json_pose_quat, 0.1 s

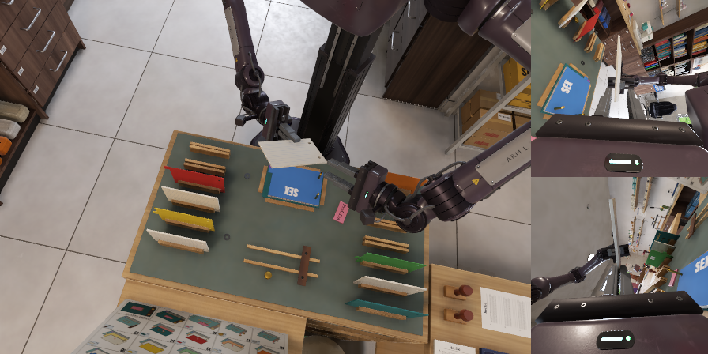R 330 110 160, 28 89 35, 41 22 -89, 3. L 365 240 221, 1 -95 -32, -47 -29 83, 26. Base. Camera 770 323 988, -34 -22 -91, -65 76 6
{"right": {"position": [0.330, 0.110, 0.160], "rotation": [0.780, -0.570, -0.005, -0.257], "gripper": 0.003}, "left": {"position": [0.365, 0.240, 0.221], "rotation": [0.565, 0.789, -0.194, 0.147], "gripper": 0.026}, "base": [0.000, 0.000, 0.000]}

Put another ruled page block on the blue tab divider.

{"right": {"position": [0.326, 0.121, 0.143], "rotation": [0.759, -0.591, 0.060, -0.267], "gripper": 0.000}, "left": {"position": [0.362, 0.243, 0.218], "rotation": [0.521, 0.807, -0.248, 0.130]}}
